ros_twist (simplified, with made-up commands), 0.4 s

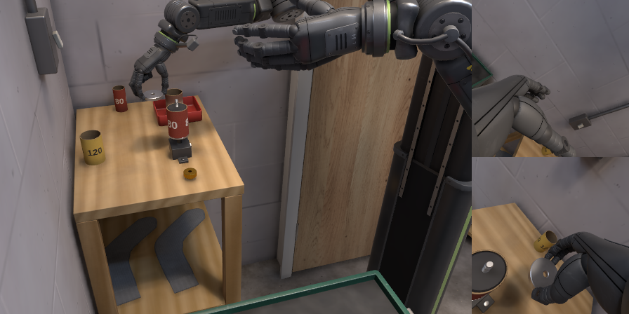R 449 -464 1013, 0 -1 -100, 100 -6 0, 45, tips 13 8 105, 20 66 105, 6 66 105, -8 35 47, -18 35 43. L 478 56 1325, 17 -99 2, -95 -16 28, 81, tips 13 10 103, 18 -89 104, 3 -89 105, -11 -90 102, -24 -88 86. Base. Camera 811 508 1474, -45 -71 -54, -85 53 0

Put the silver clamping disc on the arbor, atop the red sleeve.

right_twist: {linear: {x: -0.066, y: 0.138, z: 0.027}, angular: {x: 0.00, y: 0.01, z: -0.37}}
right_gripper: {position: 0.030}
right_thumb: {thumb_x: 0.000, thumb_y: 0.000, thumb_z: 0.000}
right_index: {index_x: 0.000, index_y: 0.000, index_z: 0.000}
right_middle: {middle_x: 0.000, middle_y: 0.000, middle_z: 0.000}
right_ring: {ring_x: 0.000, ring_y: 0.000, ring_z: 0.000}
right_little: {little_x: 0.000, little_y: 0.000, little_z: 0.000}
left_twist: {linear: {x: 0.000, y: 0.001, z: 0.000}, angular: {x: 0.00, y: 0.00, z: 0.00}}
left_gripper: {position: 0.081}
left_thumb: {thumb_x: 0.000, thumb_y: 0.000, thumb_z: 0.000}
left_index: {index_x: 0.000, index_y: 0.000, index_z: 0.000}
left_middle: {middle_x: 0.000, middle_y: 0.000, middle_z: 0.000}
left_ring: {ring_x: 0.000, ring_y: 0.000, ring_z: 0.000}
left_little: {little_x: 0.000, little_y: 0.000, little_z: 0.000}
cmd_vel: {linear: {x: 0.000, y: 0.000}, angular: {z: 0.000}}
